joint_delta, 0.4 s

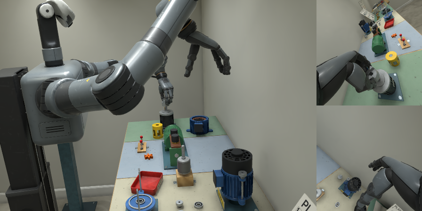R joints 79 75 -38 100 -100 94 -139, 541 -180 478, 0 0 -100, 100 0 0, 96, tips 17 -13 122, 29 106 123, 6 107 125, -18 107 121. L joints 46 71 -34 41 116 -95 -95, 527 569 170, 0 -4 -100, -31 95 -4, 36, tips 17 -21 123, 26 -74 124, 6 -73 124, -14 -43 56. Torso joints 754. Camera 260 -1090 668, 13 95 -30, 99 -15 -7

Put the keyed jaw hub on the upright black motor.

R500500500501500501501500 L535463495426475467457485t501490498i499506499m500503500r500500500
